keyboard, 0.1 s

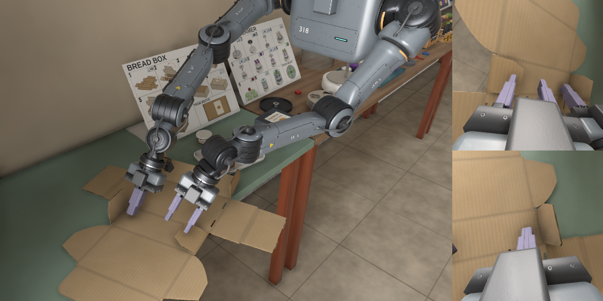R -242 700 750, -38 82 -44, -89 -19 41, 0. L -109 677 687, -48 83 -27, -85 -38 36, 47. Camera 1520, 1 56 83, 100 -1 0

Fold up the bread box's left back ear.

L> x1
